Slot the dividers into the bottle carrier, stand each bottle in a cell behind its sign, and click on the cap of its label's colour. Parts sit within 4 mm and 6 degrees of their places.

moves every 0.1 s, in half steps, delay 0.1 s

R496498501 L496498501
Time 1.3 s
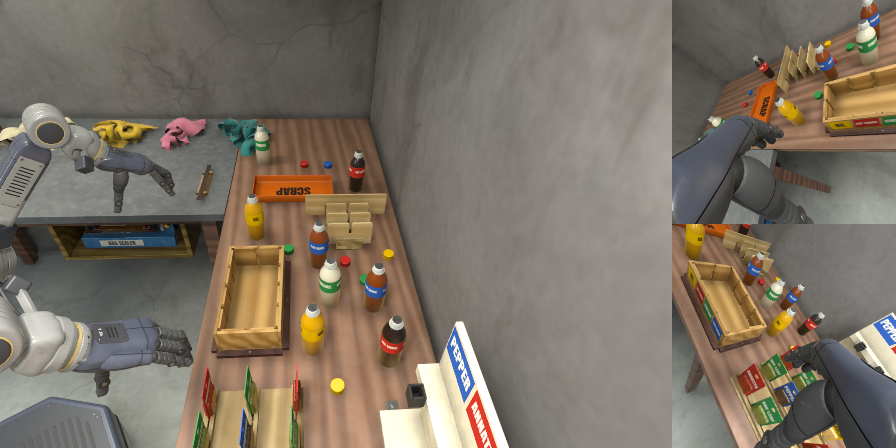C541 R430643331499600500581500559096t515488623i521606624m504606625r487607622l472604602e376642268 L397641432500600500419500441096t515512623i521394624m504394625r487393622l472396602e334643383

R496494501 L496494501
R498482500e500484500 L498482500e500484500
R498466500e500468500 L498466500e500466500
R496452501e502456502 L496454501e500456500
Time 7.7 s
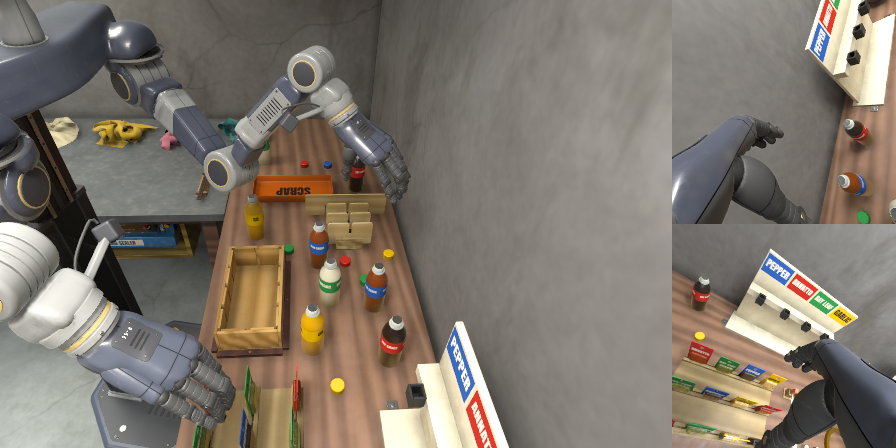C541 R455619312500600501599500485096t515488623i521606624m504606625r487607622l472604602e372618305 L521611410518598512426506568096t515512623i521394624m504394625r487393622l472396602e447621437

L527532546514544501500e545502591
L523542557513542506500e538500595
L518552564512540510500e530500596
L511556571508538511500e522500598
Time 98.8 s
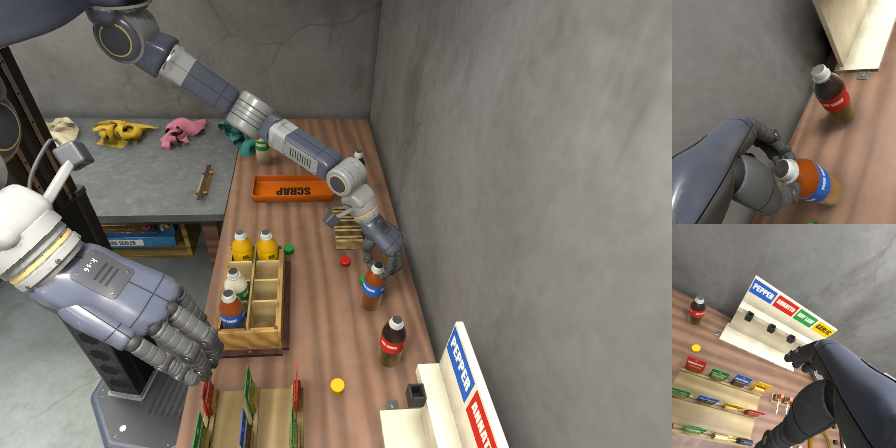C541 R455594312500600501599500485096t515488623i521606624m504606625r487607622l472604602e372593305 L532671411500600500417500556021t515475624i524438626m506438625r490460560l479461555e452610478

L463448487t501488497i498508497r500499498l500499498
L435438480502500498500t502486497r500499498l500499498
L414442473502502498500e484514525
L405450469r499499499l500499499e483516519
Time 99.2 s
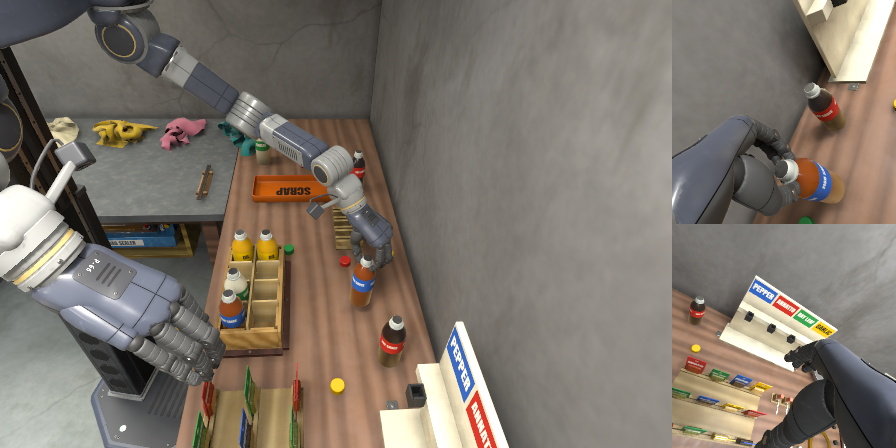C541 R456594312500600501599500485096t515488623i521606624m504606625r487607622l472604602e372593305 L522661407502600501417501556021t515474624i523438625m506438625r491459558l479460552e450612482

L400458466500502498500i499509497e481520510
L400464466502502498500e482520501
L400464466502502498500r500499499e485516495
L398464466502504498500e488514488
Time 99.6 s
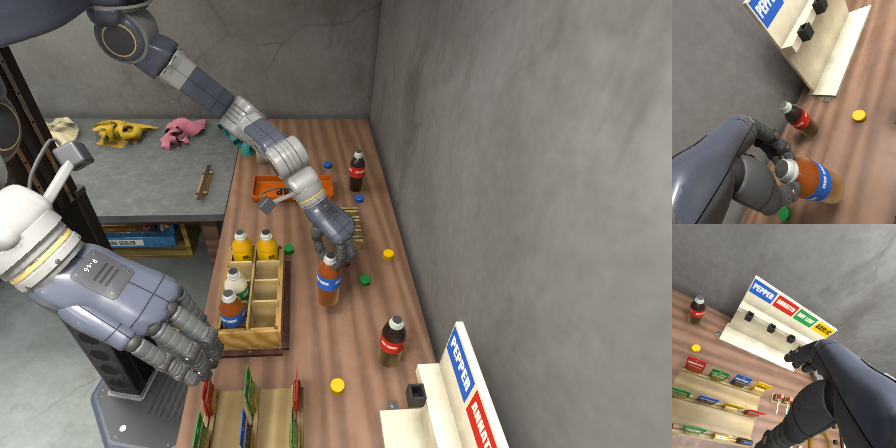C541 R455594312500600501599500485096t515488623i521606624m504606625r487607622l472604602e372593305 L501653400504600501418503557021t515474624i524438625m506438625r490459557l478459551e446617485

L398464466e491510483
L400466468500502498500e496506476
L402466467500502498500e497504472
L411468472502502498500e500500467
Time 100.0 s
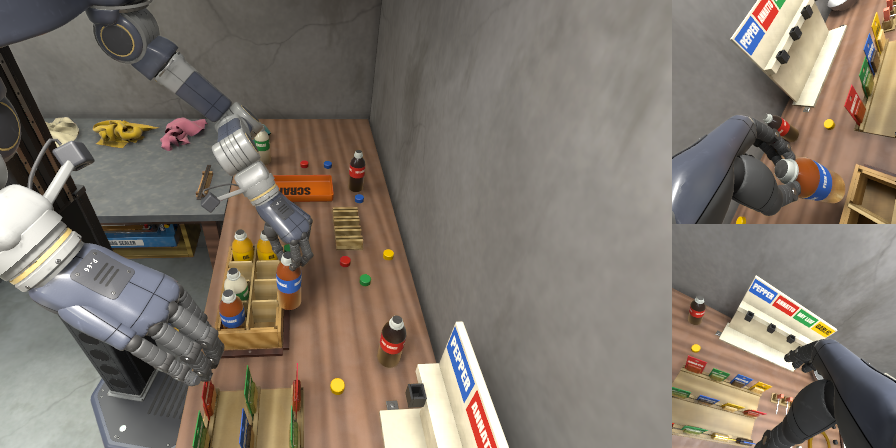C541 R455594312500600501599500485096t515488623i521606624m504606625r487607622l472604602e372593305 L479646392506600501419505559021t515474624i524438625m506438625r490458556l478459551e443620482

L433476480e503498471
L457484486e504498479
L479490494
hold
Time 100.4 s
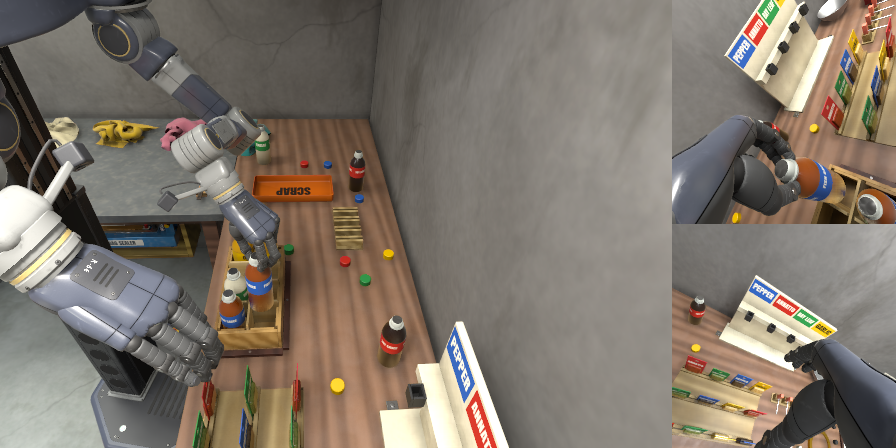C541 R455594312500600501599500485096t515488623i521606624m504606625r487607622l472604602e372593305 L466641387507600502420505559021t515474624i524438625m506438625r490458556l478459551e443620476

hold
Lt500487496r500499499
L498500502
L498508502500502498500
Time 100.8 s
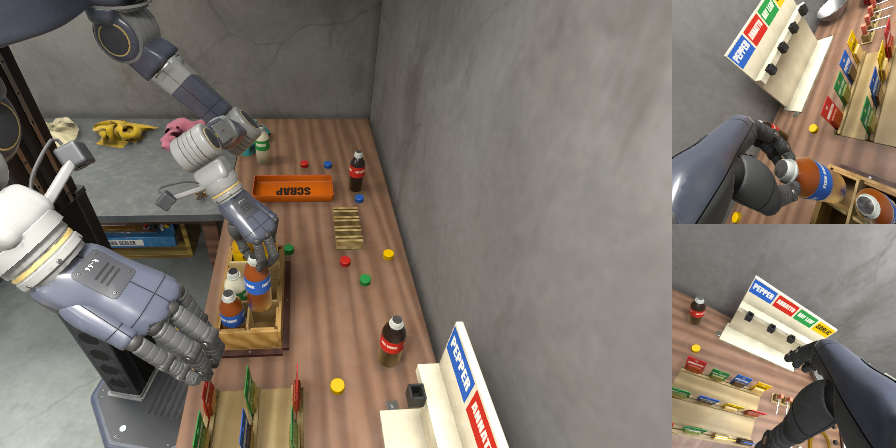C541 R456594312500600501599500485096t515488623i521606624m504606625r487607622l472604602e372593305 L466641387507600502419505559020t514474624i524438625m506438625r490458556l478459551e443620476

L496520503499502496500
L496528503
L496532503
L498534502t502487497i498509497
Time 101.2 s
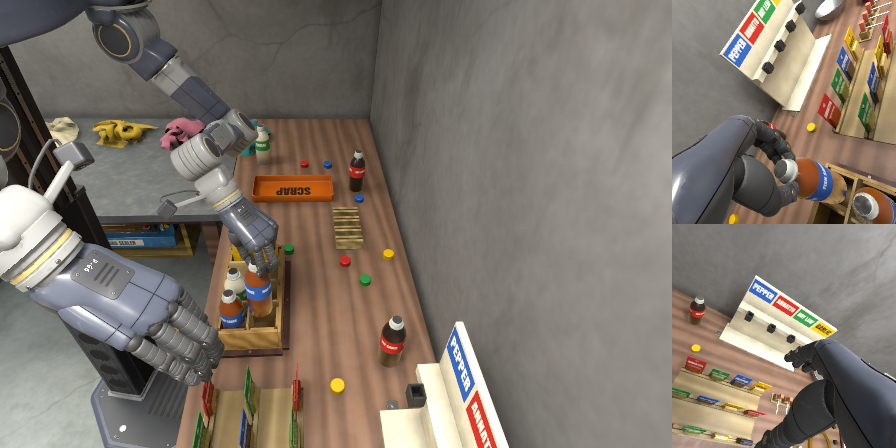C541 R455594312500600501599500485096t515488623i521606624m504606625r487607622l472604602e372593305 L466647387509600501420506560020t514474624i524439625m506438625r490457556l478459551e441622477

L496538503
L496546503e485512509
L496556503e484512511
L496560503e479514510
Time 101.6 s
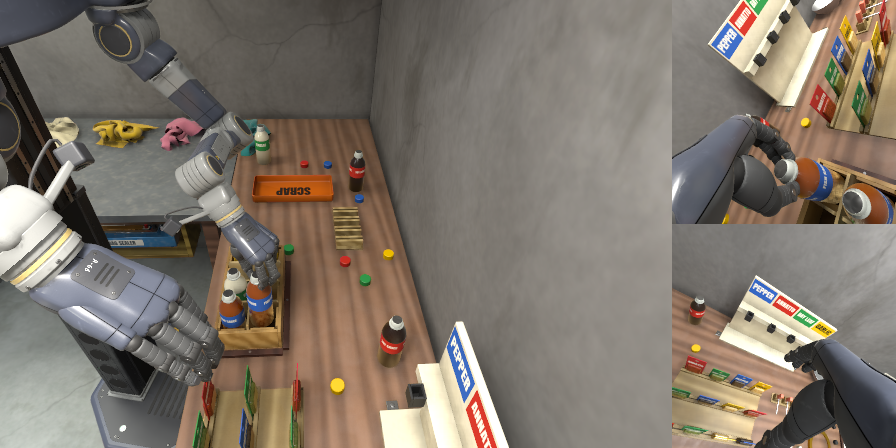C541 R455594312500600501599500485096t515488623i521606624m504606625r487607622l472604602e372593305 L466657387509600502420506560020t514474624i524439625m506438625r490457556l478459551e437625479

L496558503t502490498i499507498m500503499e481514506
L497544505t501497500i500502500m500501500e487510505
L497526505t500501500i500499500m500499500
L498512502t500502500i500498500m500498500
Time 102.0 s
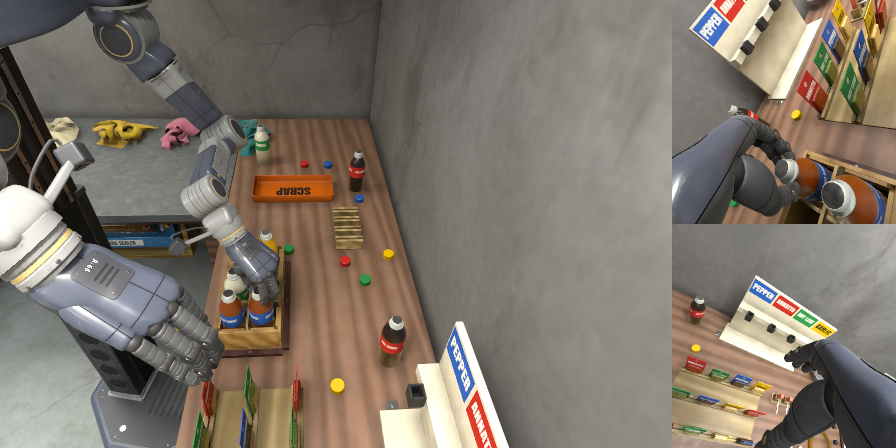C541 R455594312500600501599500485096t515488623i521606624m504606625r487607622l472604602e372593305 L465668387508600502420506560022t515475624i524438626m506438625r490457556l478459551e433628481

Lt500503500i500497500m500496500
Lt500504500i500496500m500496500
Lt500505500i500490500m500492500r500500503l500501502
Lt500502500i499490499m500492500r500501503l500502505
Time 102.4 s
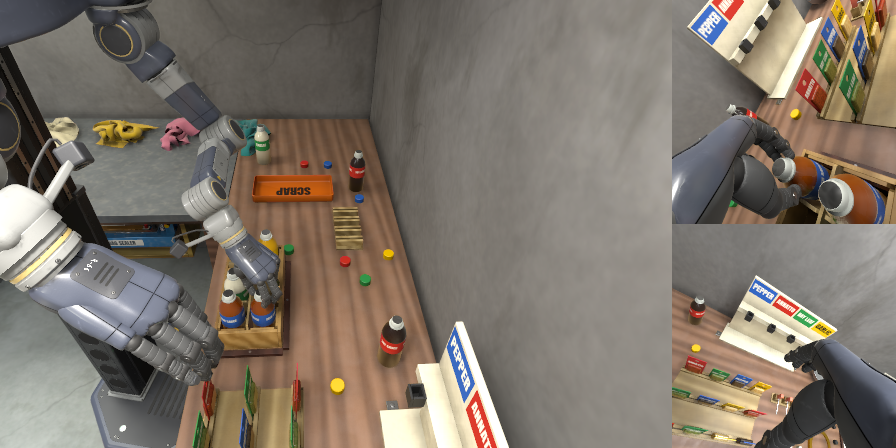C541 R455594312500600501599500485096t515488623i521606624m504606625r487607622l472604602e372593305 L466669387509600501420506560030t514479624i524434626m506433625r490457556l478459551e433628481

Li499494499m500495500r500502507l500501504
L498496502t501499500i500499500r500501503
L498482502r500500502l501500502
L499468506i500501500r500500502
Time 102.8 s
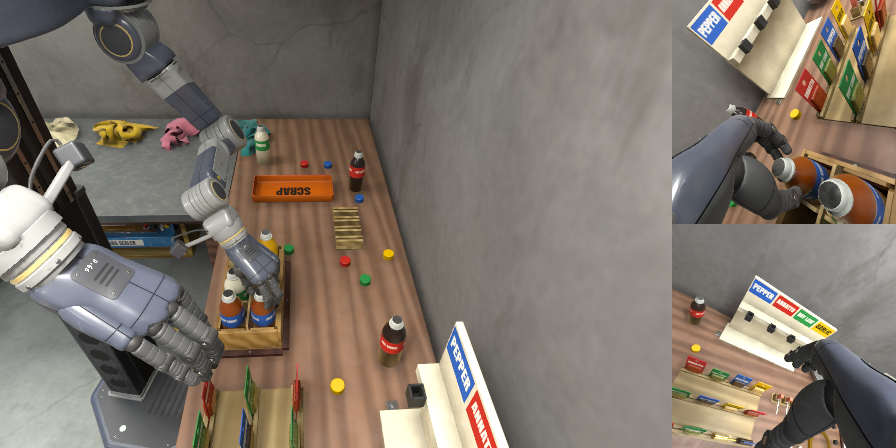C541 R455594312500600501599500485096t515488623i521606624m504606625r487607622l472604602e372593305 L465669387508600502420506560038t515480624i524426625m506427625r490459562l478460556e433628481

L509458527500498500500i500501500l500500502
L520454551500494500500t500502500i500498500m500498500r500500502l500500502
L528468576500494500500r500500502e483504552
L534486593498494502500e467508565
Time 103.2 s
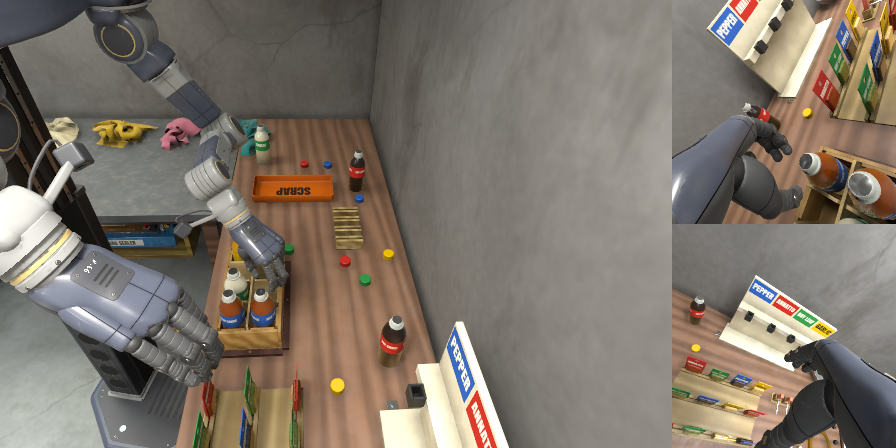C541 R455594312500600501599500485096t515488623i521606624m504606625r487607622l472604602e372593305 L469660395509600501419506558040t515480624i524426625m506426625r490459564l478460558e433628485

L537496601498492502500r500501501l501500501e457510565
L537500601500492502500r500501501e454508559
L537502601500492502500e455502555
L537502601500492502500e459498554
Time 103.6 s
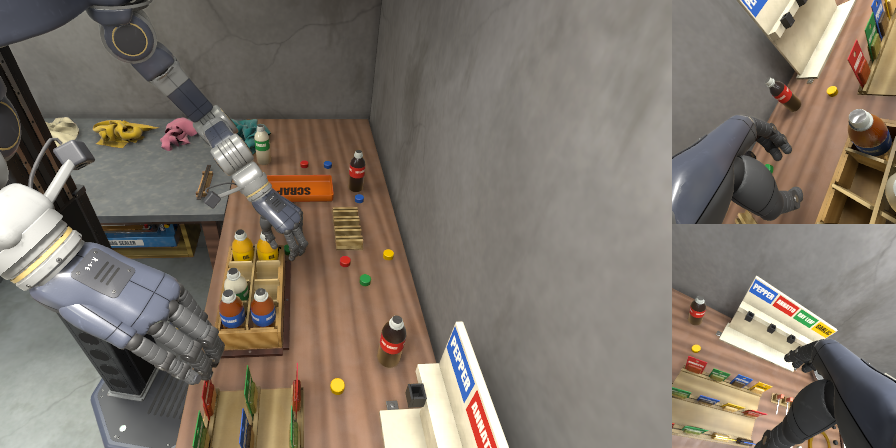C541 R455594312500600501599500485096t515488623i521606624m504606625r487607622l472604602e372593305 L477659416507600501415505553041t515481624i524424625m506425625r490460566l479460559e424630499

L539502601500492502500e465494551
L539502601500492502500e470490548
L539500603500492500500e474486548
L537502603500494502500
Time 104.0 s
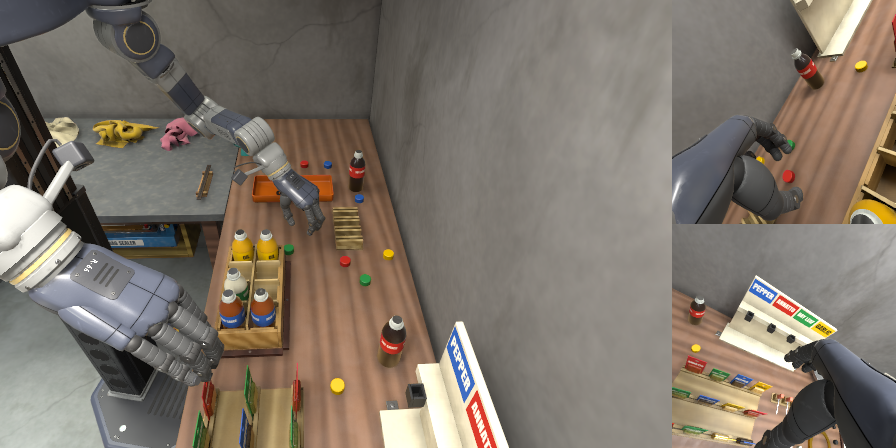C541 R455594312500600501599500485096t515488623i521606624m504606625r487607622l472604602e372593305 L486660438506600501412505548042t515481624i524424625m506425625r490460566l479460559e415629510

L537502601498492502500
L539500601498492500500
L539500601500492502500
L537502601500492502500e497472537
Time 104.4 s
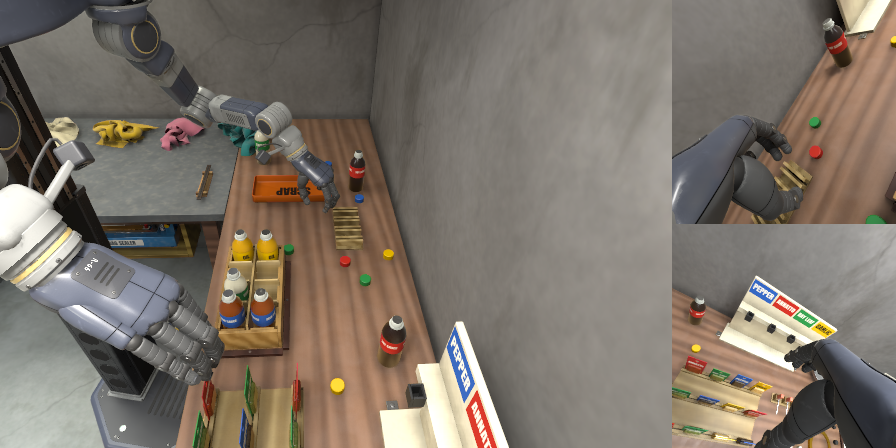C541 R455594312500600501599500485096t515488623i521606624m504606625r487607622l472604602e372593305 L495660460505600500410504543042t515481624i524424625m506425625r490460566l479460559e410625519

L537502599500492500500e499472537
L539502599500492500500
L539502599500492502500
L537500601498492502500
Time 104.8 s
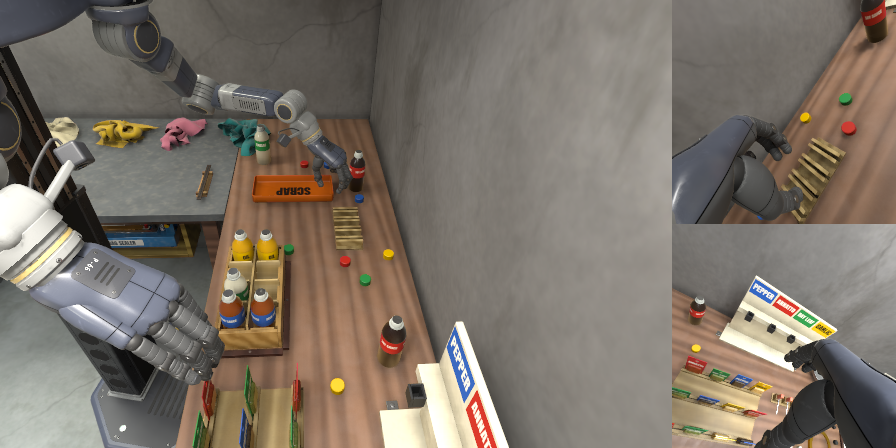C541 R455594312500600501599500485096t515488623i521606624m504606625r487607622l472604602e372593305 L504661481503600501407503538042t515481624i524424625m506425625r490460566l479460559e409620527

L537500599498494500500
L537500599500494500500e516470521
L539502599500492502500e524468520
L539502599500492502500e527472513
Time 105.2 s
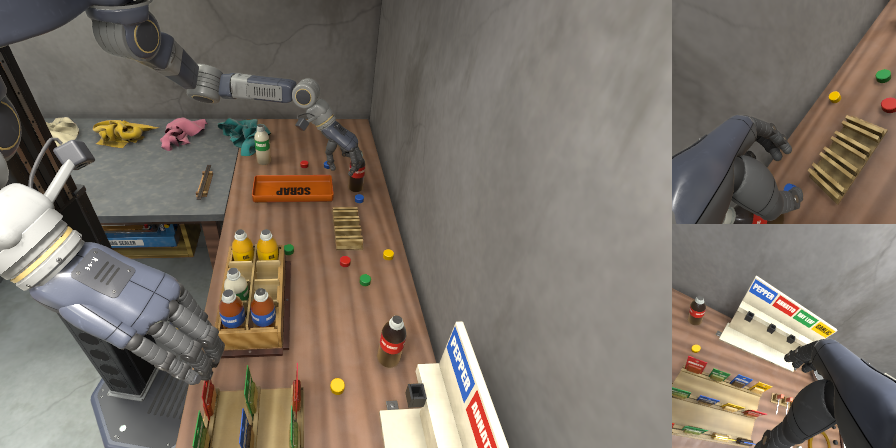C541 R455594312500600501599500485096t515488623i521606624m504606625r487607622l472604602e372593305 L513662503502600500406502533042t515481624i524424625m506425625r490460566l479460559e411614532

L537502599500492500500e530474509
L536500597500492500500e534474506
L536500593500492500500e539474503
L532500584500494500500
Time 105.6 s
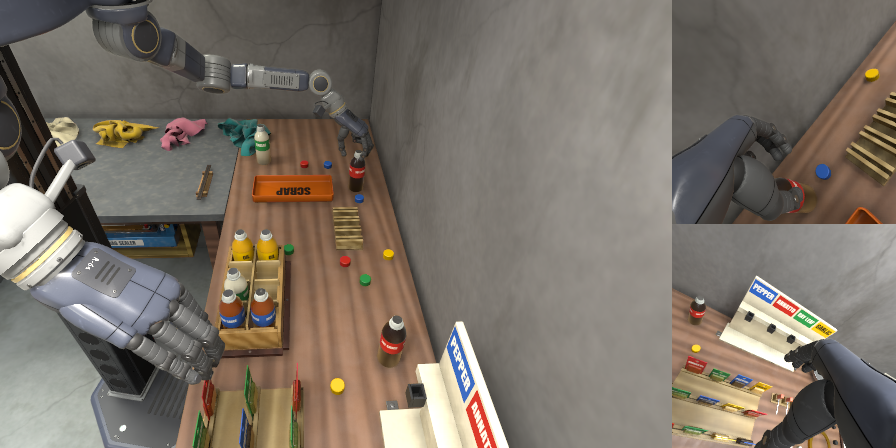C541 R456594312500600501599500485096t515488623i521606624m504606625r487607622l472604602e372593305 L521662525501600500404501527042t515481624i524424625m506425625r490460566l479460559e418608534

L524500565502496500500
L514500542502496500500
L504500520
L499498506
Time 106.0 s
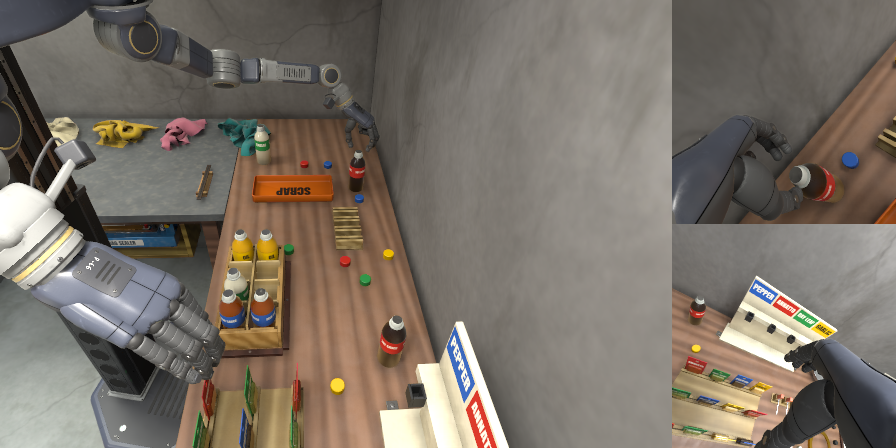C541 R456594312500600501599500485096t515488623i521606624m504606625r487607622l472604602e372593305 L527663537500600500403500524042t515481624i524424625m506425625r490460566l479460559e425604534

hold
L498498498500500500500
L498500498
L498508500
L498520500t500496500i500504500m500504500
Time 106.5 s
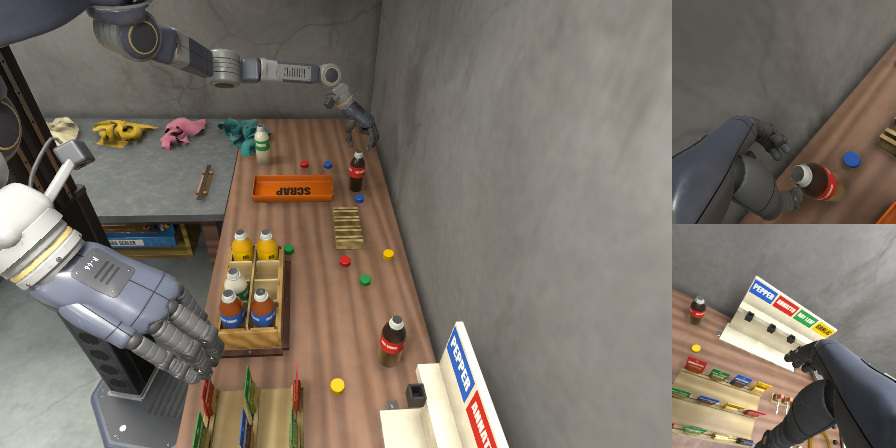C541 R455594312500600501599500485096t515488623i521606624m504606625r487607622l472604602e372593305 L527663537500600500403500524042t515481624i524424625m506425625r490460566l479460559e426604534

L498532498
L496536499t500496500i500505500m500504500
L498530500t500496500i500504500m500504500
L498520500i500504500m500504500
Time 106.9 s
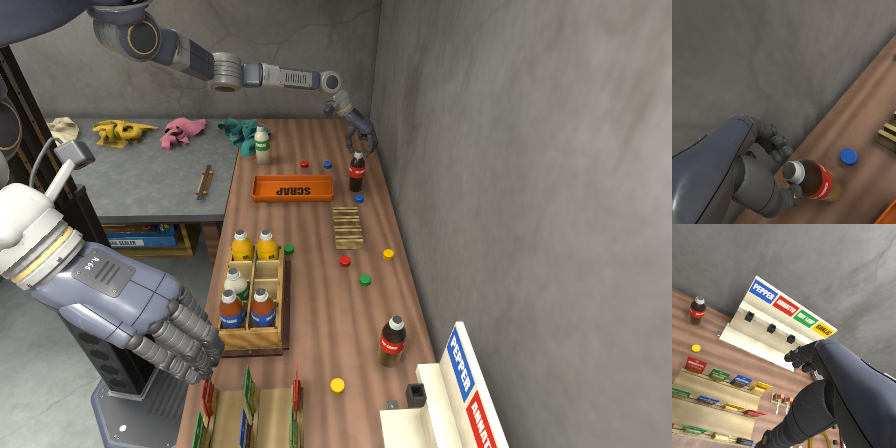C541 R456594312500600501599500485096t515488623i521606624m504606625r487607622l472604602e372593305 L526669537500600500403500524034t515478624i524429625m506429625r490460566l479460559e427606531

L496510501t500497500i500505500m500504500
Lt500502500i500504500m500504500
Li500505500m501504500
Li499500500m501504500
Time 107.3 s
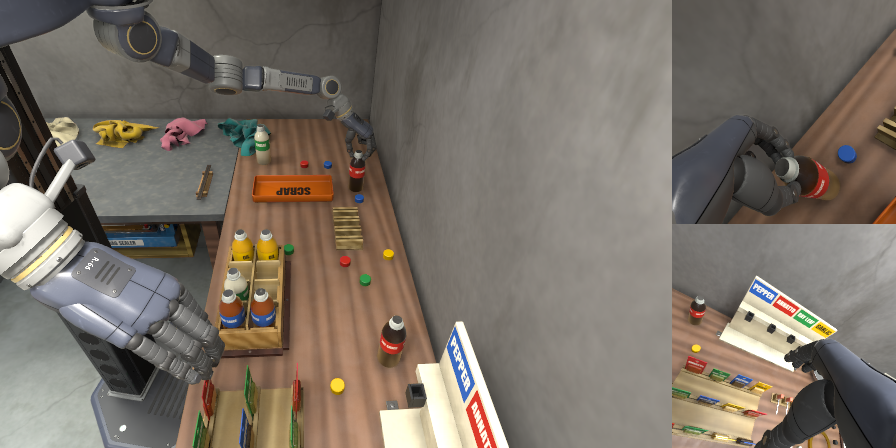C541 R456594312500600501599500485096t515488623i521606624m504606625r487607622l472604602e372593305 L526672538500600500403500524026t515475624i524434625m506434625r490460566l479460559e427607530

L498500498i500499500m500504500
Lt500498500i500501500m499500500
Lt501493499i500504499m500502499r500500499l500500499
Lt501492499i500505499m500502499r500500497l500500497
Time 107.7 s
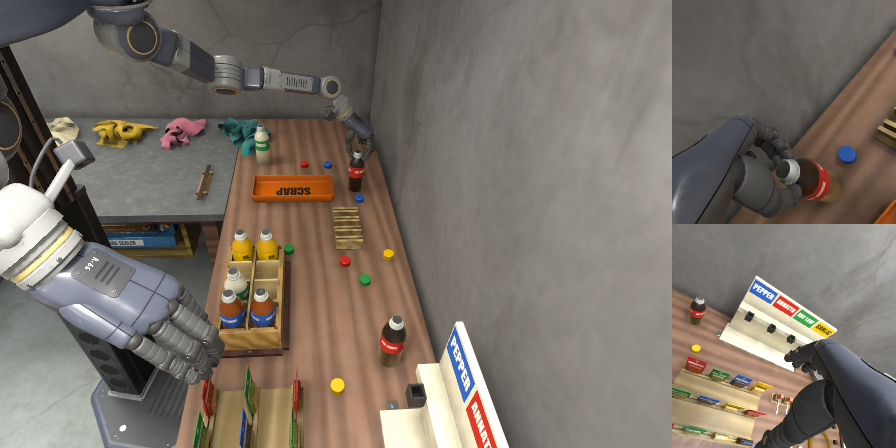C541 R456594312500600501599500485096t515488623i521606624m504606625r487607622l472604602e372593305 L527672537500600500403500524026t515478624i524435625m506437625r490460566l479460559e427607530

L498498500
Lt500492499m500504499r500500497l500500497
Lt500491498i499504499m500504498r500500497
Lt501490498i499505499m500505498r500500497l501499498
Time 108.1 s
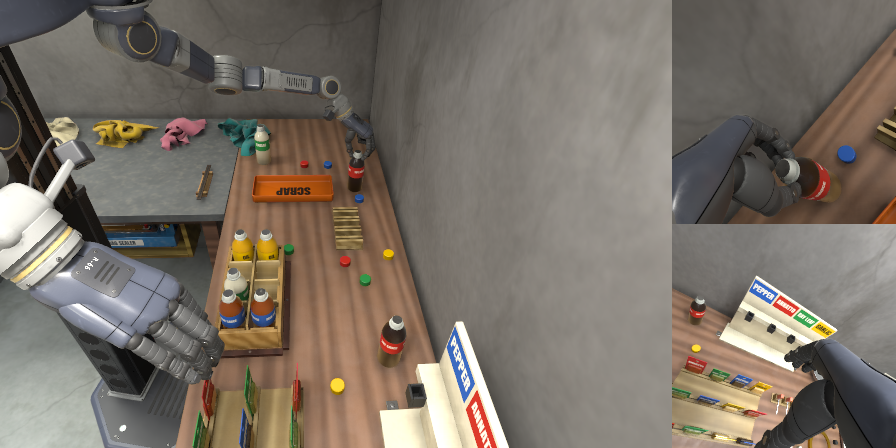C541 R455594312500600501599500485096t515488623i521606624m504606625r487607622l472604602e372593305 L526672537500600500403500524023t515475624i524437625m506437625r490460563l479460556e427607530

Lt501489498i499506499m500506498r500500497l501499498
Lr500500497l500499498
Lt501488497i499506498r500499498l500500498
Lt501487497i499507498m499506498r499499498l500500498
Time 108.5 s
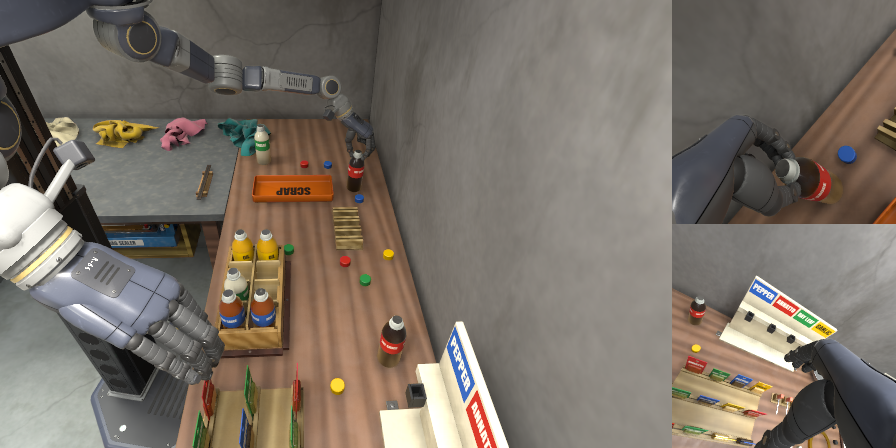C541 R455594312500600501599500485096t515488623i521606624m504606625r487607622l472604602e372593305 L526672537500600500403500524022t515475624i524438626m507438625r491460559l479459553e427607530

Lt502485497m499507498l500499498
Lr500499499
hold
L498494498
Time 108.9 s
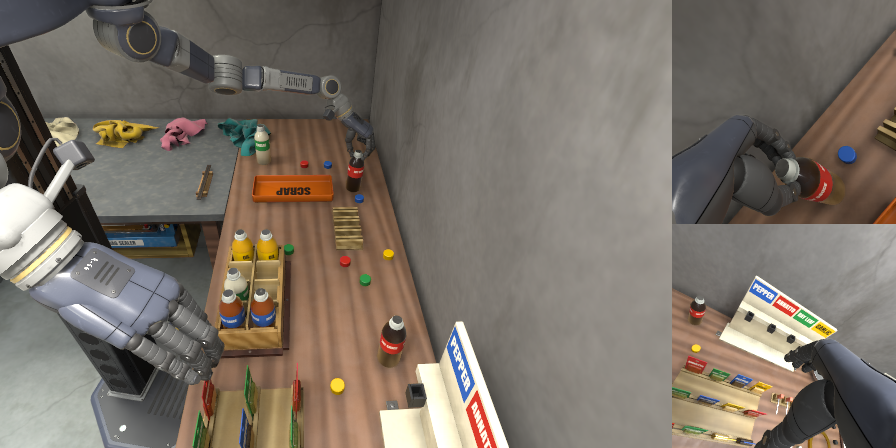C541 R455594312500600501599500485096t515488623i521606624m504606625r487607622l472604602e372593305 L526671537500600500403500524021t515474624i524438626m506439625r490459557l478458551e427607530

L495482493i498508497m500506497r499499499
L483466477500502500500e475496519
L467454453500506500500e456500525
L453448433500506498500e447508520
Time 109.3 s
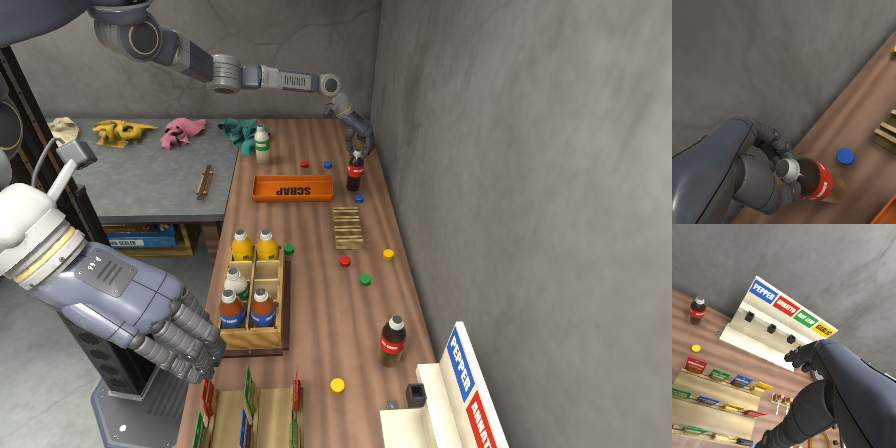C541 R456594312500600501599501485096t515488623i521606624m504606625r487607622l472604602e372593305 L525669535500600500403500524021t515474625i524438625m506439625r490458556l478458551e424606532

L445452423500506498500e445514512
L446454418500508498500e453514509
L445460415500508500500e460512505
L445460415500508500500e465512500
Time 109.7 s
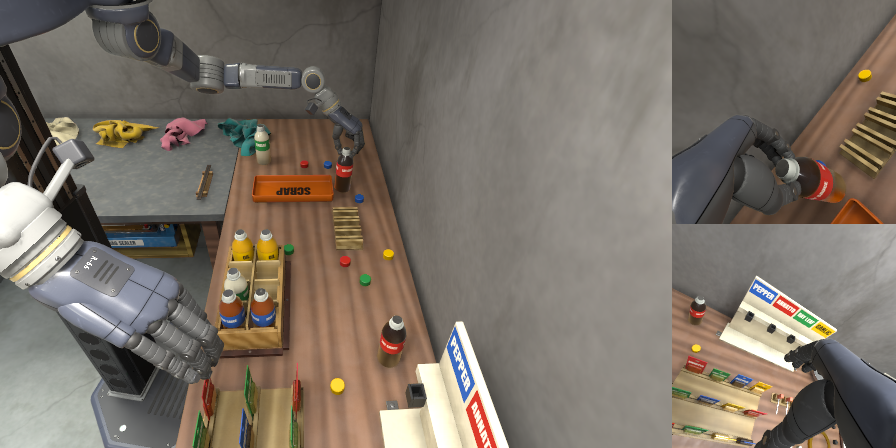C541 R455594312500600501599500485096t515488623i521606624m504606625r487607622l472604602e372593305 L514659519502600501404501529021t515474625i524438625m506439625r490458556l478458551e412609536

L446460417500508500500e471512497
L446460417500508500500e477510498
L444462417500508498500e483510495
L444462417500508498500e487508496
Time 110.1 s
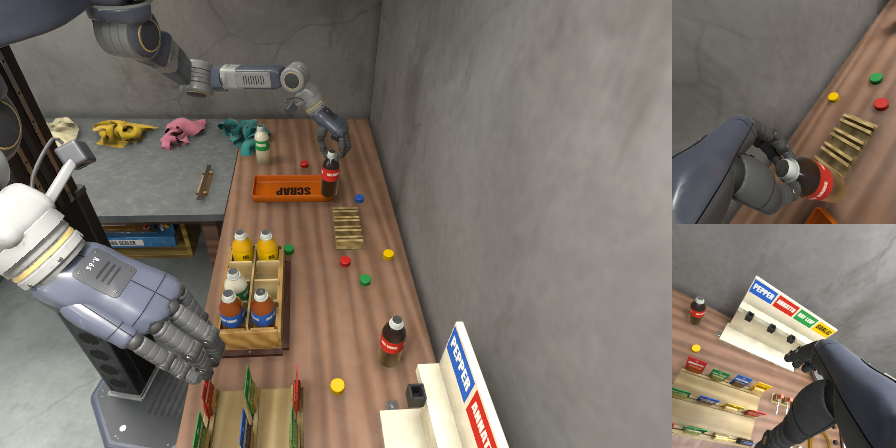C541 R456594312500600501599500485096t515488623i521606624m504606625r487607622l472604602e372593305 L503651501502600501406502534021t515474625i524438625m506439625r490458556l478458551e405612535

L444460417498508500500t500486496m500505498r500499500
L446460417498508500500
L446462417500508500500
L446462417500508500500
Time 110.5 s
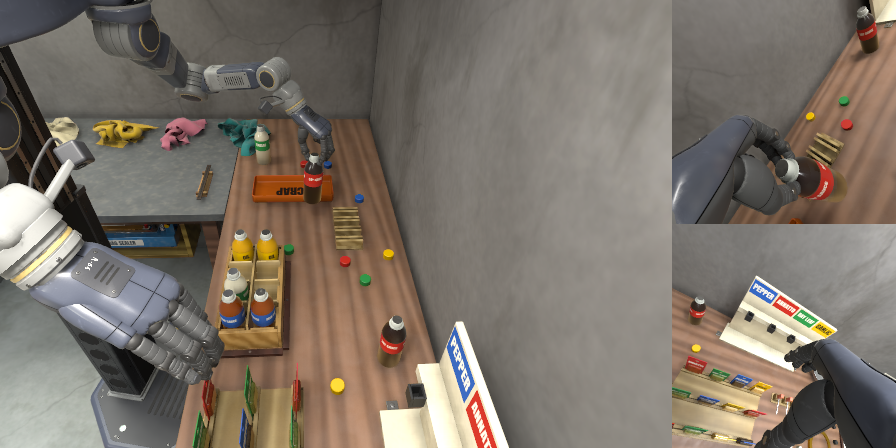C541 R455594312500600501599500485096t515488623i521606624m504606625r487607622l472604602e372593305 L491643483503600501408503540020t515474624i524438625m506439625r490457556l478458551e402615534

L444462419500508500500e527502491
L444462419500508500500e537500491
L444462419500508500500e550500485
L444462417500508500500e561502476
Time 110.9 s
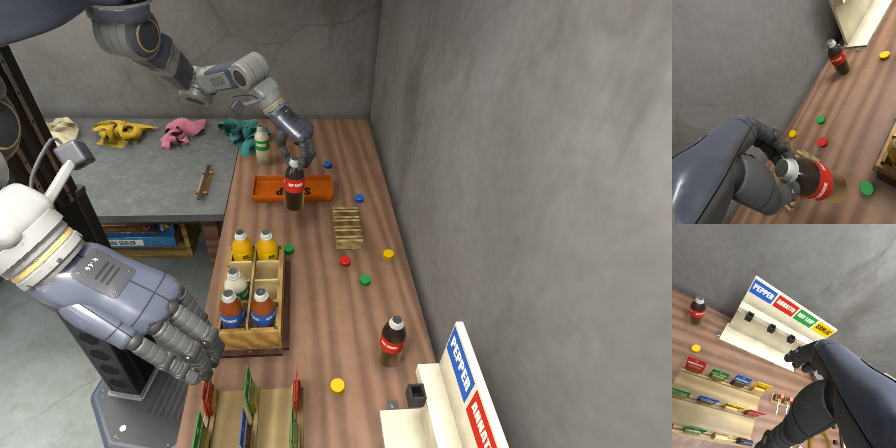C541 R456594312500600501599500485096t515488623i521606624m504606625r487607622l472604602e372593305 L479635464504600501411503545020t514474624i524438625m506439625r490457556l478458551e408616532

L444462419500506498500e573498468
L446462418500506498500e584496460
L444464419500508500500e594490446
L444468417502508500500e597490431
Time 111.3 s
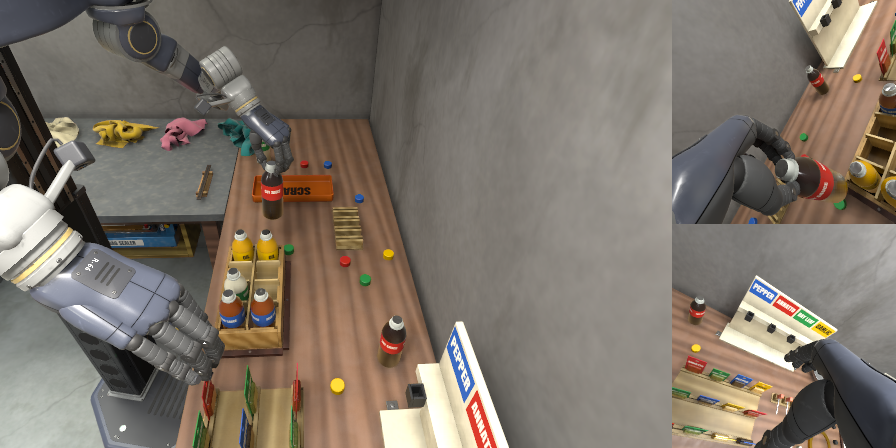C541 R456594312500600501599500485096t515488623i521606624m504606625r487607622l472604602e372593305 L467627446505600501413504549020t514474624i524438625m506439625r490457556l478458551e423616525

L443476415502508500500e592488416
L444496417500508500500t503487497e570494416
L447526422500508498500e538508430
L456554441500508498500e503520459
